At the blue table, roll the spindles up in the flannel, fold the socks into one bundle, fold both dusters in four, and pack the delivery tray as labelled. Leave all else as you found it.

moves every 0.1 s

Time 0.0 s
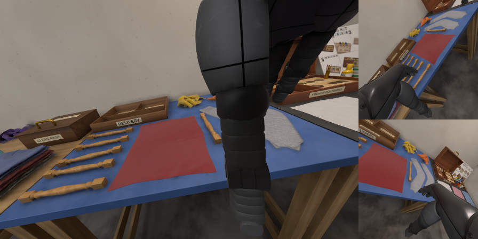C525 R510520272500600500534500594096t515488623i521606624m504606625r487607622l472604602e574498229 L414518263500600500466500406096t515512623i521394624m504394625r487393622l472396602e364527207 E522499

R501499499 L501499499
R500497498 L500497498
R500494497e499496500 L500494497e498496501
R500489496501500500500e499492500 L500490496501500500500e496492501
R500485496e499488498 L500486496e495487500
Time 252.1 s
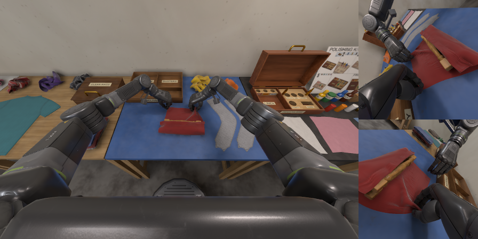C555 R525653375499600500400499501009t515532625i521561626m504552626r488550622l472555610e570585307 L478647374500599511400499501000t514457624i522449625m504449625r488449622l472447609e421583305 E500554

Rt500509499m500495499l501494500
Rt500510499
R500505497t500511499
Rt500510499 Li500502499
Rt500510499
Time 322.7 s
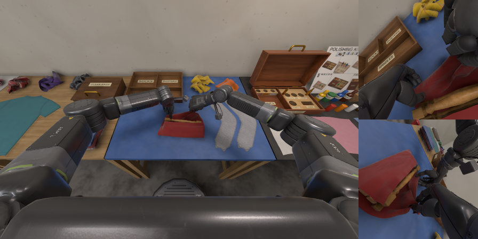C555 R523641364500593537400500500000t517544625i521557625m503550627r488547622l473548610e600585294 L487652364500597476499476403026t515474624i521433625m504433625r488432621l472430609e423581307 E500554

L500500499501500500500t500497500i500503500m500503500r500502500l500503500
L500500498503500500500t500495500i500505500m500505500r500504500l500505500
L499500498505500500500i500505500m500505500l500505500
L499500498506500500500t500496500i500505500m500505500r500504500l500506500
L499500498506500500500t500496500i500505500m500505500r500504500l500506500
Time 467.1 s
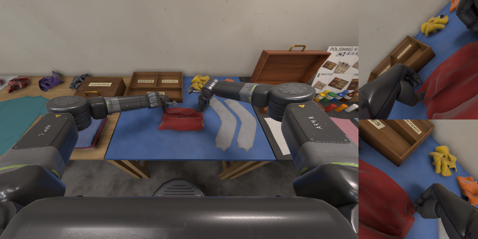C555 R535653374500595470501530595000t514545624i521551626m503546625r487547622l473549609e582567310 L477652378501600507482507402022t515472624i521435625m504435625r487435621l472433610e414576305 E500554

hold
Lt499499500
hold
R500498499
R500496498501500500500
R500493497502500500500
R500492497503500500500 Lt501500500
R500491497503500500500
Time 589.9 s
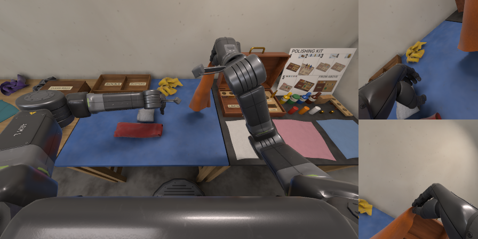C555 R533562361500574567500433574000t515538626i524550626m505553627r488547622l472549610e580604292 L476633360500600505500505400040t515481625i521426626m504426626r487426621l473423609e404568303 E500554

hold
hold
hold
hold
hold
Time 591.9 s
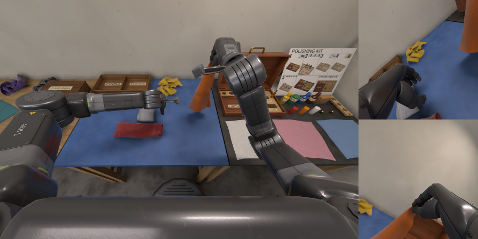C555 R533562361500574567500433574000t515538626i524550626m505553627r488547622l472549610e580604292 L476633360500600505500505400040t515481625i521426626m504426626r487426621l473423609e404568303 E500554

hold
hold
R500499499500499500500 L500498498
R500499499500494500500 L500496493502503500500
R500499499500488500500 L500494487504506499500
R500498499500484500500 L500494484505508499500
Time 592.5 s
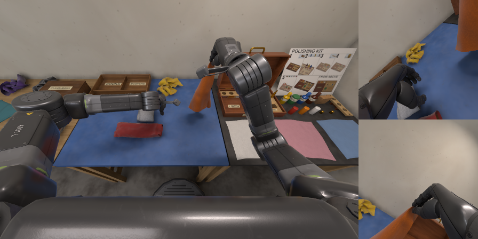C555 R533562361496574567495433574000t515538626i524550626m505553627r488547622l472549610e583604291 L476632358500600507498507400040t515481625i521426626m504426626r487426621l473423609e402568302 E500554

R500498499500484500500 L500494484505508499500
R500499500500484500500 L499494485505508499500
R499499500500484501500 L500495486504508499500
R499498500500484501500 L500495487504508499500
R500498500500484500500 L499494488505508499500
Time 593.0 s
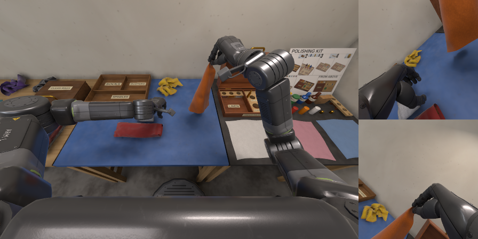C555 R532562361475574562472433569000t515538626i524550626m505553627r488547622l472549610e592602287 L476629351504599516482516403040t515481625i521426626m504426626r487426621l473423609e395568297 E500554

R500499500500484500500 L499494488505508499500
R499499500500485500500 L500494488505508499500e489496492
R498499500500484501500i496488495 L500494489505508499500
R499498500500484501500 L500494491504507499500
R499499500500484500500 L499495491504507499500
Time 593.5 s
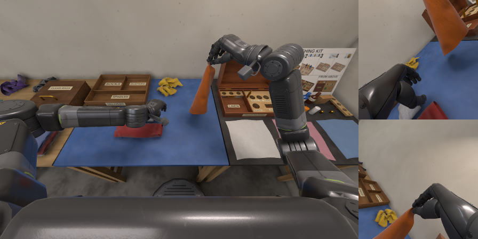C555 R530562361458575552453433558000t514538626i522550625m505553627r488547622l472549610e600598285 L476627346509597524468525409040t515481625i521426626m504426626r487426621l473423609e389567293 E500554

R498499500500485500500 L500494491505508498500
R498499500500484500500 L500494492506508497500
R498499499500484500500 L500494492505508496500
R498499499500485500500 L500495493505508497500
R498499500500485501500 L501495493505508497500
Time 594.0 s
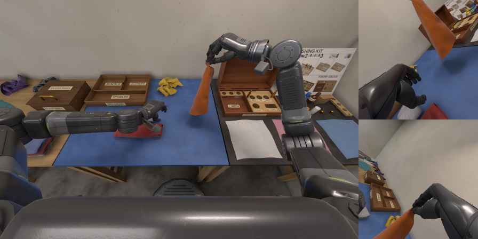C555 R529562361445575538439434542000t513538626i522550625m505553627r488547622l472549610e601595287 L477624342517594531457535417040t515481625i521426626m504426626r487426621l473423609e384568286 E500554

R498498500500484501500 L502494493505508497500
R497499500500484500500 L501494494505508497500
R497498500500484500500 L501495494505508497500
R497499500500484500500i498488495 L501495495505507497500
R498499500500484500500 L502495495505507496500
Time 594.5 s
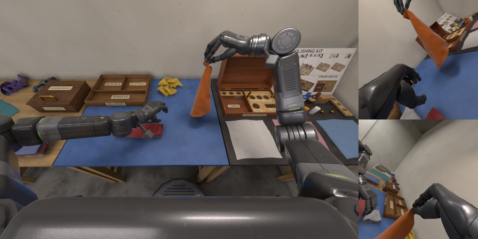C555 R528562362437574522430433525000t513538626i522549625m505553627r488547622l472549610e596591293 L478622340526590536448544427040t515481625i521426626m504426626r487426621l473423609e379569281 E500554

R498499500500486500500 L502495496505507497500
R498499500500491500500 L501497498503505498500
hold
L500499499
hold
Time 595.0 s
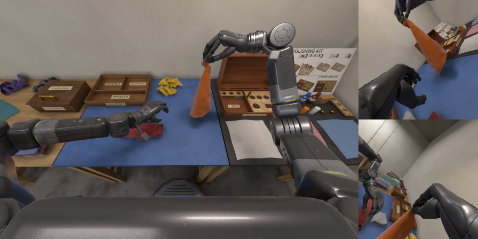C555 R527562361434574511427433513000t513538626i521549625m505553627r488547622l472549610e592589297 L479620339532587538444550433040t515481625i521426626m504426626r487426621l473423609e378570278 E500554

hold
hold
R501499499
R501499498
hold
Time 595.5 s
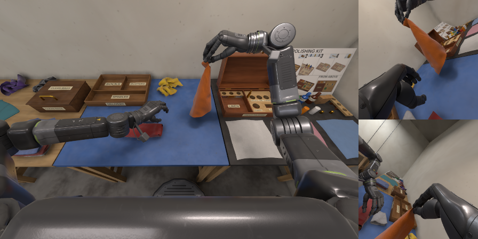C555 R527562361434574511427433513000t513538626i521549625m505553627r488547622l472549610e592589297 L479620339532587538445550433040t515481625i521426626m504426626r487426621l473423609e378570278 E500554

hold
hold
hold
hold
hold
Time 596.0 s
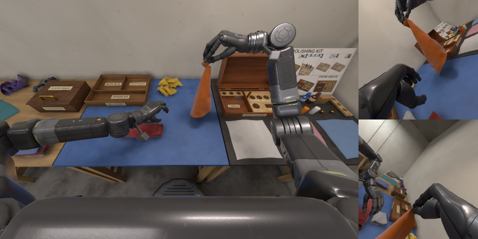C555 R527562361434574511427433513000t513538626i521549625m505553627r488547622l472549610e592589297 L479620339532587538445550433040t515481625i521426626m504426626r487426621l473423609e378570278 E500554

hold
hold
hold
hold
hold
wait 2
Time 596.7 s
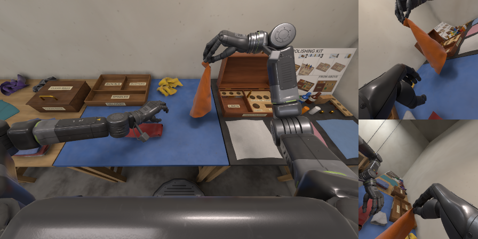C555 R527562361434574511427433513000t513538626i521549625m505553627r488547622l472549610e592589297 L479620339532587538445550433040t515481625i521426626m504426626r487426621l473423609e378570278 E500554

hold
hold
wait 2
Re507495499
Re517488496
Re522484495
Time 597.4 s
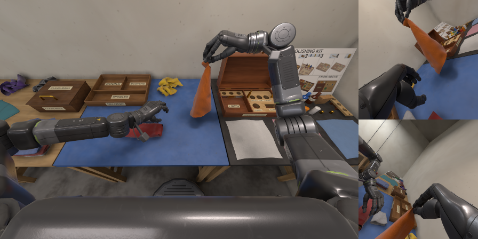C555 R527562361434574511427433513000t513538626i521549625m505553627r488547622l472549610e596586296 L479620339532587538445550433040t515481625i521426626m504426626r487426621l473423609e378570278 E500554

Re521482495
Re520481495
Re518480495
Re516480496
R499499497500503500500 L499499498
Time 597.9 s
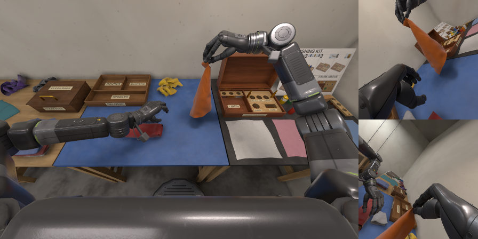C555 R527562361434574511427433513000t513538626i521549625m505553627r488547622l472549610e606576294 L479621339532587538445550433040t515481625i521426626m504426626r487426621l473423609e378570278 E500554

R497499493500510499500 L498499497
R494499490500516499500 L497498496501500500500
R494499488500518500500 L496498496
R494499488500517500500 L495499496
R494499489500517499500e520483484 L495499497
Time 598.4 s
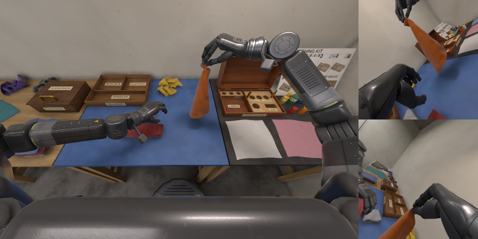C555 R525562358440575527432434532000t513538626i521549625m505553627r488547622l472549610e616574285 L477620338532586539444550434040t515481625i521426626m504426626r487426621l473423609e376570276 E500554

R494499489500517499500 L496499497
R494499488500518500500 L496499497
R493499487500517500500 L496499496
R493499488499517500500 L496499496
R494499489499518499500 L496499497
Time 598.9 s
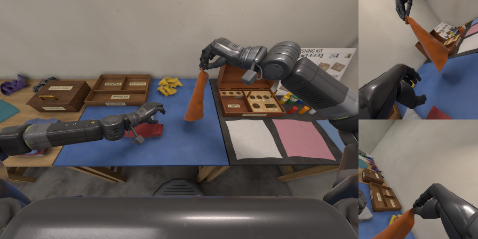C555 R522562353452576544444435552000t513538626i521549625m505553627r488547622l472549610e621567281 L475620336532586539444550434040t515481625i521426626m504426626r487426621l473423609e375569274 E500554

R494499490500518499500 L496499498
R494499490500518500500 L496500498
R494498490500518500500 L496500497
R494499489500518500500 L496499497e498495498
R494499488499518500500 L496498497
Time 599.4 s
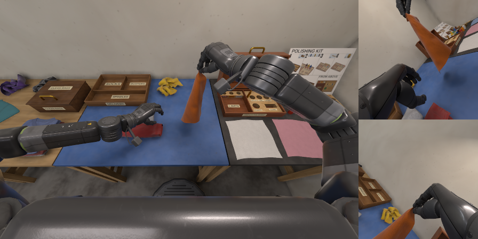C555 R519562348469576557464436567000t513538626i521550625m505553627r488547622l472549610e614574288 L473620335532586539445550434040t515481625i521426626m504426626r487426621l473423609e374568272 E500554

R494499488499517500500 L497499497500500501500
R494499487499517499500 L497499497499500501500
R493500485498517499500e467494528 L496499498
R493500485498517499500e466488528 L495499498
R494500486499516499500e465489525 L496500497
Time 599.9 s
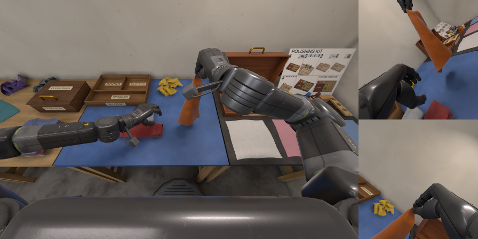C555 R516562341488578562486437577000t514538626i521550625m505553627r488547622l472549610e598573301 L470620334531587538444549433040t515481625i521426626m504426626r487426621l473423609e372567270 E500554

R495500487499514500500e468489521 L497499497
R494500488498511500500e481460519 L498499498499500501500
R494500489498510499500e492422516 L499499498
R497500492499510499500e490399506 L499499498
R500500493499510500500e486408497
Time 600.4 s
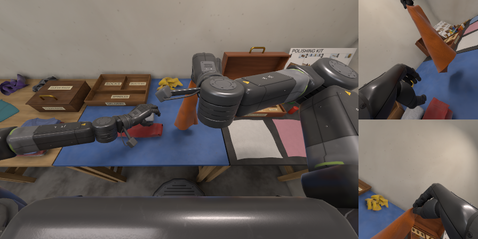C555 R513563335501579562502438579000t514538626i521550625m505553627r488547622l472548610e588545310 L469620333531588537444548433040t515481625i521426626m504426626r487426621l473423609e372565269 E500554

R502499494498511500500e480426493 L498498499
R500500493498512500500e470438491 L498499498
R498500493498515500500e459440488
R497501493498517500500e455450487 L499499498499500501500
R498500495499517500500e459464488
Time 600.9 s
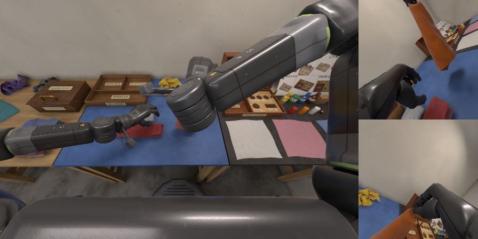C555 R513564332516580558521440577000t514538626i521550626m505553627r488547622l472548610e570511304 L468620333530588537444548432040t515481625i521426626m504426626r487426621l473423609e371565268 E500554

R500500497499512500500e473479491
hold
R502500499
hold
hold
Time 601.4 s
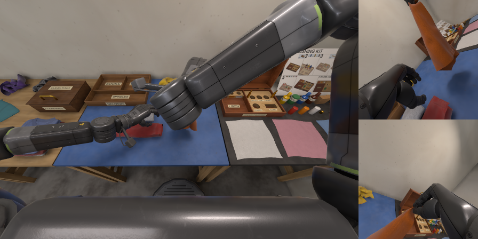C555 R514564331522581555530441575000t514538626i521550626m505553627r488547622l472548610e564506302 L468620333530588536443547432040t515481625i521426626m504426626r487426621l473423609e371564269 E500554

hold
hold
hold
hold
hold
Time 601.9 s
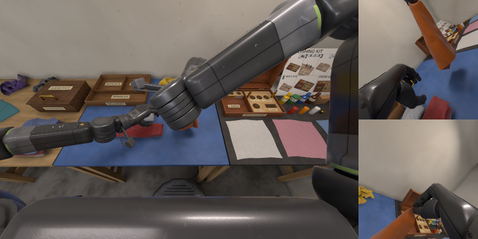C555 R513564331522581555529441575000t514538626i521550626m505553627r488547622l472548610e564506302 L468620333530588536443547432040t515481625i521426626m504426626r487426621l473423609e372564269 E500554

hold
hold
hold
hold
hold
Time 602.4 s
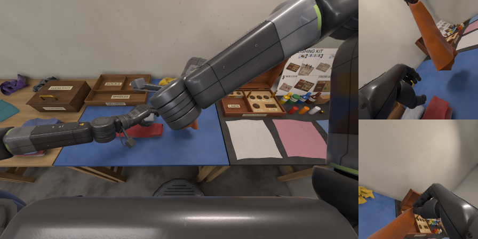C555 R513564331522581555529441575000t514538626i521550626m505553627r488547622l472548610e564506302 L468620333530588536443547432040t515481625i521426626m504426626r487426621l473423609e371564269 E500554

hold
hold
hold
hold
hold
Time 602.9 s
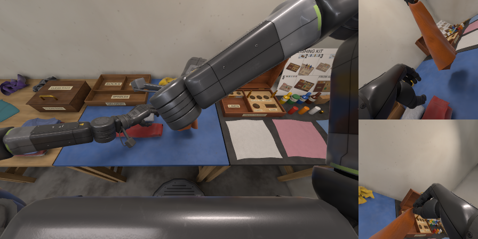C555 R513564331522581555529441575000t514538626i521550626m505553627r488547622l472548610e564506302 L468620333530588536443547432040t515481625i521426626m504426626r487426621l473423609e371564269 E500554

hold
hold
hold
hold
hold
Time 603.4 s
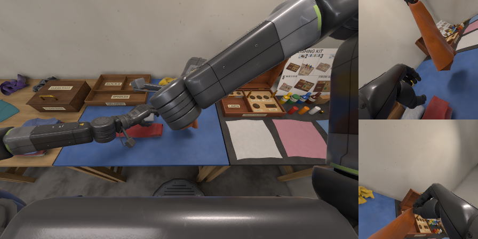C555 R513564331522581555529441575000t514538626i521550626m505553627r488547622l472548610e564506302 L468620333530588536443547432040t515481625i521426626m504426626r487426621l473423609e371564269 E500554

hold
hold
hold
hold
hold
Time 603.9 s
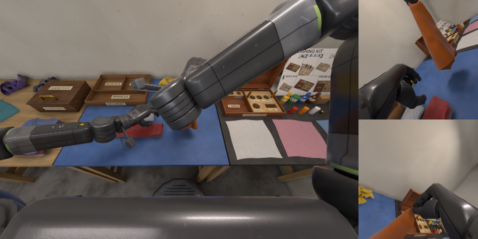C555 R513564331522581555529441575000t514538626i521550626m505553627r488547622l472548610e564506302 L468620333530588536443547432040t515481625i521426626m504426626r487426621l473423609e371564269 E500554

hold
hold
hold
hold
hold
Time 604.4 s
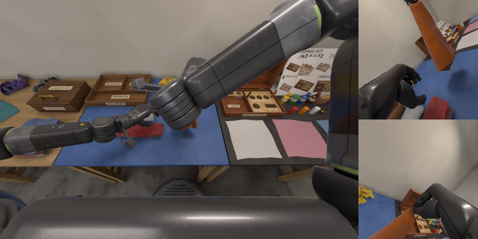C555 R513564331522581555529441575000t514538626i521550626m505553627r488547622l472548610e564506302 L468620333530588536443547432040t515481625i521426626m504426626r487426621l473423609e371564269 E500554

hold
hold
hold
hold
hold
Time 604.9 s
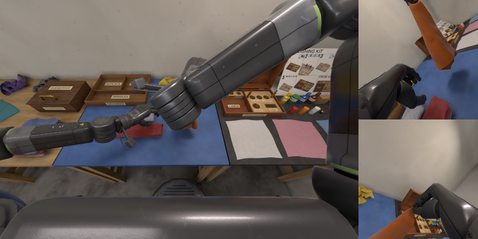C555 R513564331522581555529441575000t514538626i521550626m505553627r488547622l472548610e564506302 L468620333530588536443547432040t515481625i521426626m504426626r487426621l473423609e371564269 E500554

B494500500
B481499500
B467498500
B459498499
B461499499
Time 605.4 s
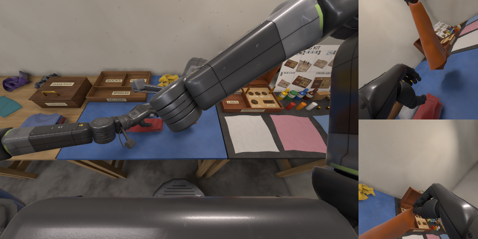C555 R514564330522581555529441575000t514538626i521550626m505553627r488547622l472548610e564505300 L468620331530588536443547432040t515481625i521426626m504426626r487426621l473423609e371564266 E500554

B471499500
B486499500
hold
R502503512499501501500
hold
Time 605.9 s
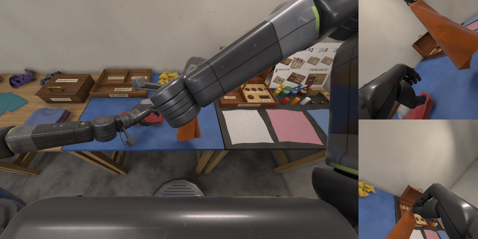C555 R513564333522581554530441575000t514538626i521550626m505553627r488547622l472548610e564506302 L468620334530588536443547432040t515481625i521426626m504426626r487426621l473423609e372565269 E500554

hold
hold
hold
hold
hold
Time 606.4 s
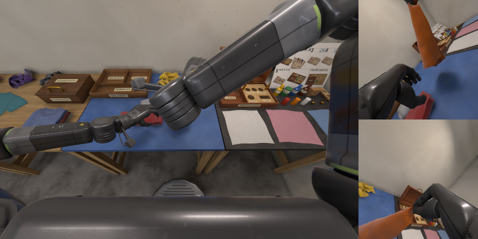C555 R513564332522581555530441575000t514538626i521550626m505553627r488547622l472548610e564506303 L468620333530588537443547432040t515481625i521426626m504426626r487426621l473423609e371564269 E500554

hold
hold
hold
hold
hold
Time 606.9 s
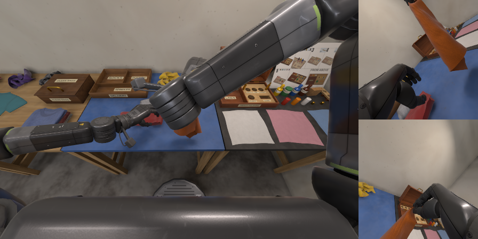C555 R513564331522581555530441575000t514538626i521550626m505553627r488547622l472548610e564506302 L468620333530588536443547432040t515481625i521426626m504426626r487426621l473423609e371564268 E500554

hold
hold
hold
hold
hold
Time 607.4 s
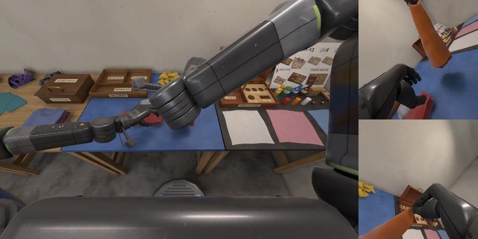C555 R513564331522581555530441575000t514538626i521550626m505553627r488547622l472548610e564506302 L468620333530588536443547432040t515481625i521426626m504426626r487426621l473423609e371564268 E500554

hold
hold
hold
hold
hold
